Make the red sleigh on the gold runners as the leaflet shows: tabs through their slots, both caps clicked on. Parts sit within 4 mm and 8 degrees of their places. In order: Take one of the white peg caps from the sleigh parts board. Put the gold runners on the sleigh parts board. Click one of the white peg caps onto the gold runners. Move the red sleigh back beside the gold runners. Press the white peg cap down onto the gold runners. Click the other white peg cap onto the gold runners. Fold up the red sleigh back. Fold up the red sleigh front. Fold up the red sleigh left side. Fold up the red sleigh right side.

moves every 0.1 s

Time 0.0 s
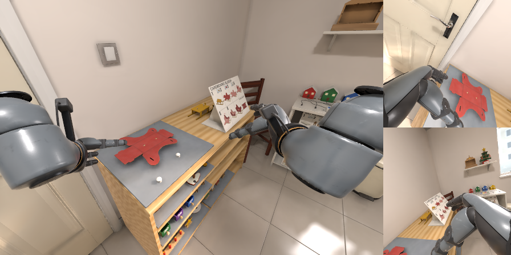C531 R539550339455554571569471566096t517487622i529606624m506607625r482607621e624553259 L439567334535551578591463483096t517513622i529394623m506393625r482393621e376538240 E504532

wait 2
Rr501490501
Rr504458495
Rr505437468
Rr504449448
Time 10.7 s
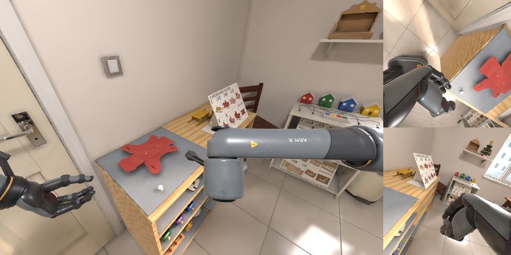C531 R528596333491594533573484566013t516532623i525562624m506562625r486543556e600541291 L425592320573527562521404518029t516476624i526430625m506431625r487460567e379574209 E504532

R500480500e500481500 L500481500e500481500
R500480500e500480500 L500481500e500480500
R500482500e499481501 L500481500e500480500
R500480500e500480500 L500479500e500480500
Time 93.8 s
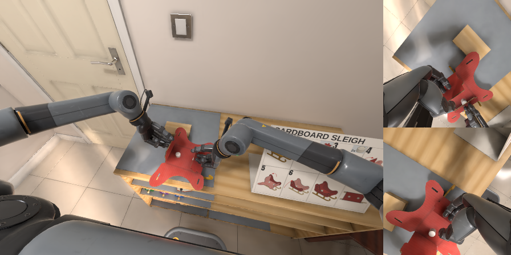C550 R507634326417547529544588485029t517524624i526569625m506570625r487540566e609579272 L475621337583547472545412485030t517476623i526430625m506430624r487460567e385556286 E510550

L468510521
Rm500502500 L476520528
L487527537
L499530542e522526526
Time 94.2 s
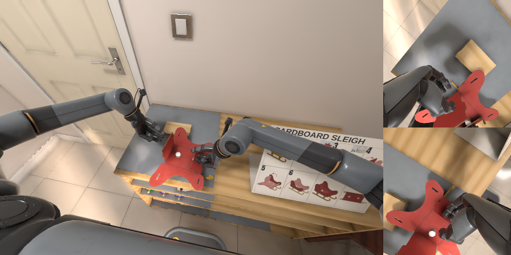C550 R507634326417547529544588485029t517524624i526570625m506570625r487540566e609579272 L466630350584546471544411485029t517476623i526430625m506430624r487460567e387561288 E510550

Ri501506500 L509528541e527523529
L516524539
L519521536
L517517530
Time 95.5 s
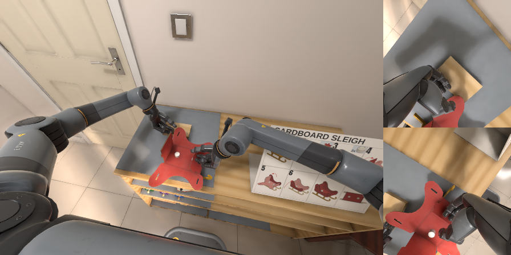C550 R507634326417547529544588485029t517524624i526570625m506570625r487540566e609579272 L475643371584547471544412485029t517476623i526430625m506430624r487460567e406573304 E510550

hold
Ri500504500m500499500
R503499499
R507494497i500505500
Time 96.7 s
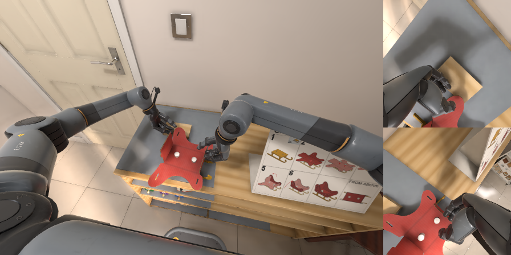C550 R512621324431571514569571485029t517524624i526570625m506569625r487540566e607567280 L475643371584547471544412485029t517476623i526430625m506430624r487460567e406573304 E510550

R473497510497499483500
R478498508498500487500
R486499505498500492500
R494500502499500496500
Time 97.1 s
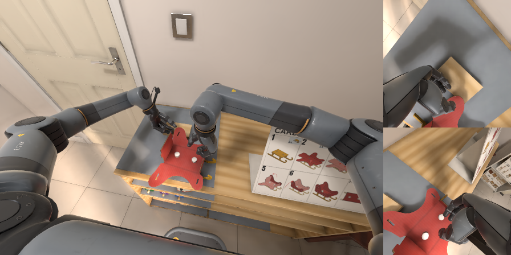C550 R504621327443582511580558483029t517524624i526570625m506569625r487540566e591564293 L476643371584547471544412485029t517476623i526430625m506430624r487460567e407573304 E510550

hold
hold
hold
hold
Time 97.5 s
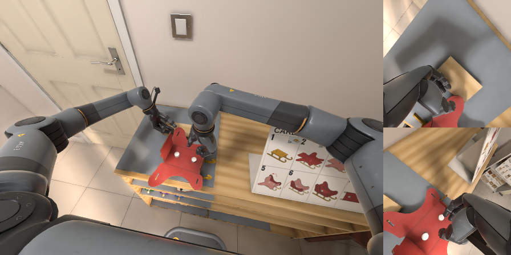C550 R504621327444582511580557483029t517524624i526570625m506569625r487540566e590564294 L475643371584547472544412485029t517476623i526430625m506430624r487460567e406573304 E510550

R494502502500500497500
R488505503499500492500
R480509505498499487500
R474512508497499485500
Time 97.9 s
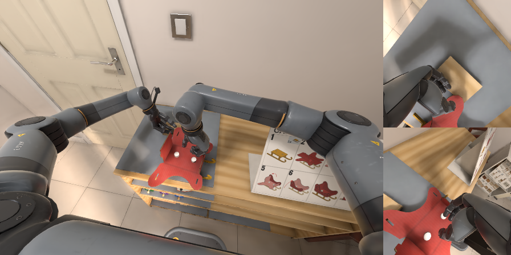C550 R498624329456589509588545483029t517524624i526570625m506569625r487540566e580563298 L475643371584547472544412485029t517476623i526430625m506430624r487460567e406573304 E510550

R474517508497500485500
R479522506498500487500
R487527503499500493500
R495528501500500498500
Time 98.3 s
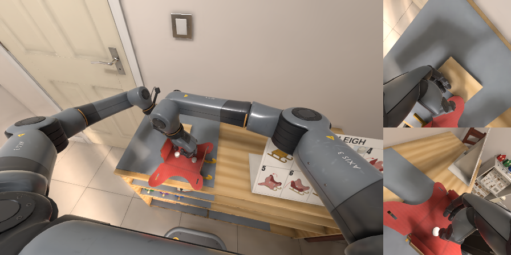C550 R491633331470595506593531482029t517524624i526570625m506569625r487540566e561564302 L476643371584547472544412485029t517476623i526430625m506430624r487460567e407573304 E510550

R500523501
R500517500
R500512500
R500509500
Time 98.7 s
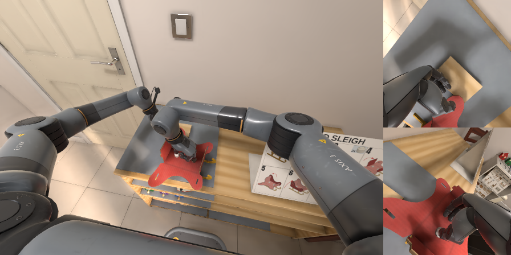C550 R491641331470595506593531482028t517524624i526569625m506567624r487540566e559568302 L475643371584547472544412485029t517476623i526430625m506430624r487460567e406573304 E510550

Rm500502500
Rm500503500
R500507500m500504501
Rt500501500m500505501
Rm500506502 L501501500
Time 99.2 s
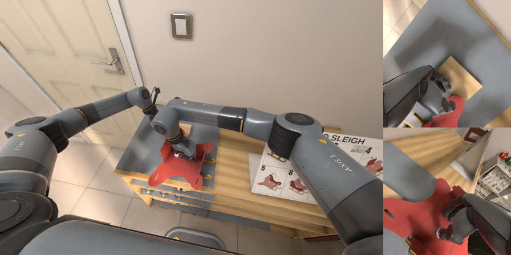C550 R491641331470595506593531482028t517523624i526569624m506567624r487540566e559568302 L475643371584547472544412485029t517476623i526430625m506430624r487460567e406573305 E510550

R500508500 L506500498
R500509500i500501501m500507502 L512499497
R500510500t500501500 L519493495
Ri500502501m500507501 L521486494
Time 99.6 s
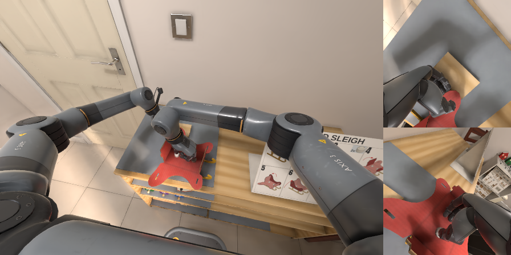C550 R491641332470595506593531482028t517523624i525569625m506567624r487540566e559568302 L480641369584547472544412485029t517476623i526430625m506430624r487460567e407573305 E510550

Ri500502500m500508501 L513476494
L503468493
Rt499502500m500509502 L497465489m500503500
Ri500502501 L494466484m500506499
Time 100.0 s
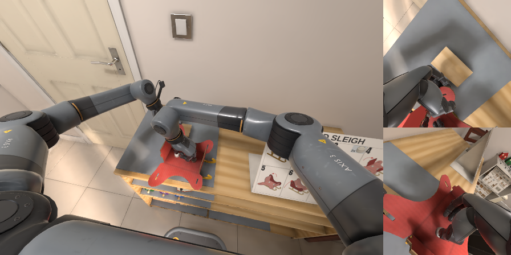C550 R491641332470595506593531482028t517524623i526569624m506568624r487540566e559568302 L483631366584547472545412484032t517476623i526430625m506425625r487460567e402567304 E510550

Ri500502501 L493472481m500508499
Rm500509502 L493479480499500500500m500508498
L494488483m500508498
Rt500501500 L495494487m500506498
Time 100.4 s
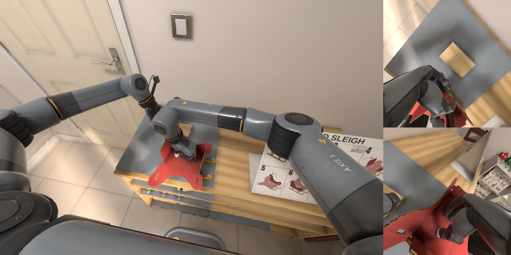C550 R491641332470595506593531482028t517524624i526569625m506569625r487540566e559568302 L480620357584547472545412485029t517476623i526430625m506430625r487460567e395561298 E510550

Rm500509501 L496497489
L496498490
Ri500503501 L496498490m500502499
L496498490
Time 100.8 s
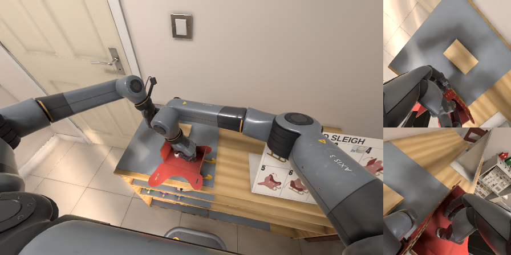C550 R491641331470595506593531482028t516524624i526569625m506569624r487540566e559568302 L478618352584547472545412484028t517476623i526430625m506432624r487460567e392559295 E510550

L497498490m500501499
Rt501500500 L497498491
Rt503500500
Rm500509501
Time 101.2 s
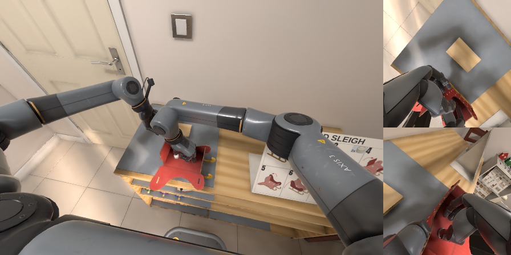C550 R490641331470595506593531482028t514524623i525568625m506569624r487540566e559568302 L477617349584547472544412484030t517476623i526430625m506429624r487460567e390558293 E510550

Rt504501500i501506500 L502501503m500504500
Ri501506501m500509502 L503502507
Rt504501500 L503503512
L503504515m500499500
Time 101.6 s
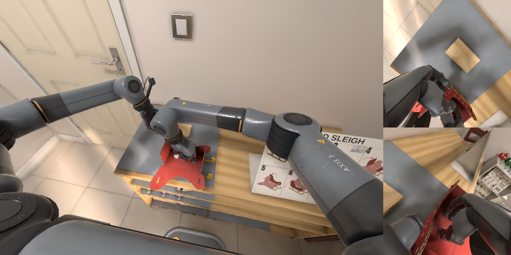C550 R490641331470595506594531482029t516524623i526569624m506570625r487540566e558568302 L478618351584547472544412485028t517476623i526430625m506433624r487460567e391559295 E510550

Rt504501501i500505501 L503503514
L503502510m500498500
Ri501506501 L502502506
L501502504m500499500
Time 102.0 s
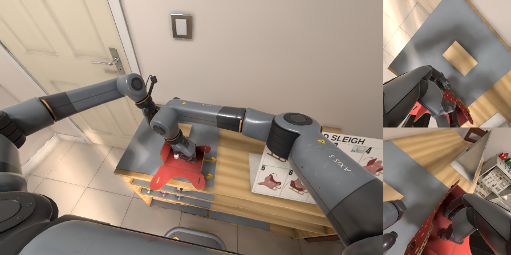C550 R490641331470595506593531482029t516524624i526569625m506570625r487540566e559568302 L479618355584547472545412485029t517476623i526430625m506431624r487460567e394561297 E510550

Rt504501500m500507502
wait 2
Rm500507501
hold
Rt503502500 L501502504
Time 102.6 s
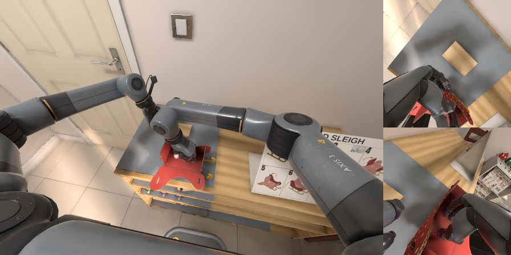C550 R490641331470595506593531482029t517523624i526569624m506570625r487540566e559568302 L479618355584547472545412485029t517476623i526430625m506430624r487460567e394561297 E510550

Rm500507501
hold
Ri501506501
hold
Ri501507501m500506501 L500501502
Rt503502499 L496502502500499500500
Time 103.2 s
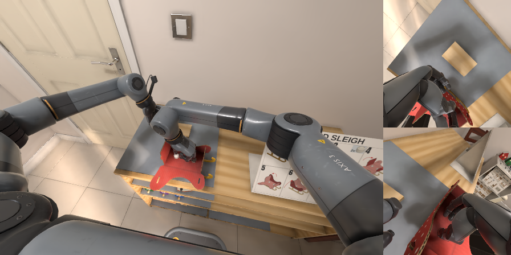C550 R490641331470595506593531482029t517523624i526569624m506570625r487540566e559568302 L478619356584547472545412485029t517476623i526430625m506430624r487460567e394561298 E510550

L489502503500498500500
L479502503500496500500
Rt502503500 L470503502500494500500
L469507491500493500500
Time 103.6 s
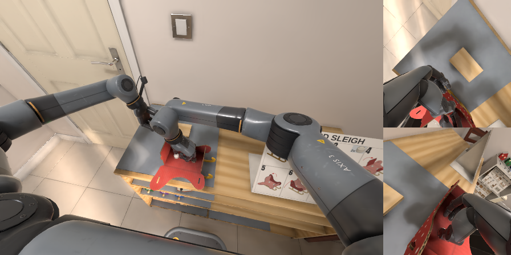C550 R490641331470595506594531482030t518523623i526569624m506570625r487540566e558568302 L468620356585547478546412488029t517476623i526430625m506430624r487460567e390559293 E510550

Rt501503500 L473512477499493500500
L480516465499493500500
Rt501503500 L486518459500493500500
Ri501508502 L489519456500493500500
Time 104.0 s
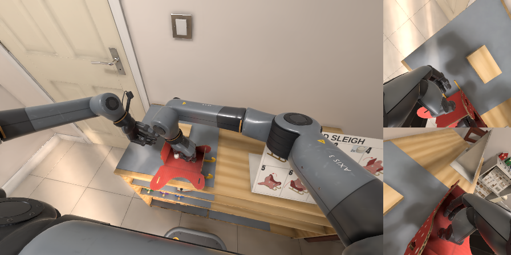C550 R490641331470595506593531482029t518524623i526569624m506570625r487540566e559568302 L460626340587547488547412493029t517476623i526430625m506430624r487460567e382552279 E510550

L490519455499494500500
Rt500503500 L491520457499495500500
Rm500505501 L492520459500496500500
L494519462500497500500
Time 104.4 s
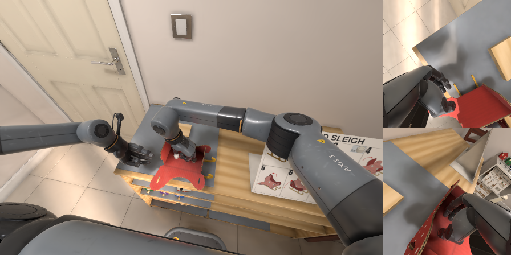C550 R490641331470595506593531482029t518524624i526569625m506570625r487540566e559568302 L457634321588547494547412496029t517476623i526430625m506430624r487460567e378541269 E510550

L496518464
L498518466
Ri501509501 L498517468
Rt500504499 L499512477
